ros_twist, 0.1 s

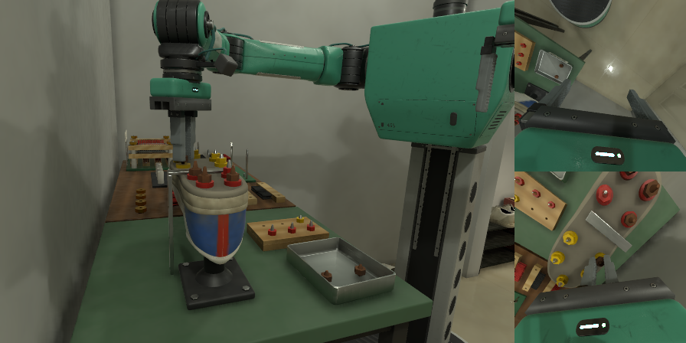R 712 -180 195, 1 1 -100, 91 41 1, 15. L 473 253 295, -1 0 -100, 0 100 0, 110. Camera 1001 299 286, -68 -70 -21, -72 69 4

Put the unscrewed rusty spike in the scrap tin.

right_twist: {linear: {x: -0.001, y: 0.000, z: 0.009}, angular: {x: -0.02, y: -0.04, z: 2.22}}
right_gripper: {position: 0.000}
left_twist: {linear: {x: 0.000, y: 0.000, z: 0.000}, angular: {x: 0.00, y: 0.00, z: 0.00}}
left_gripper: {position: 0.110}
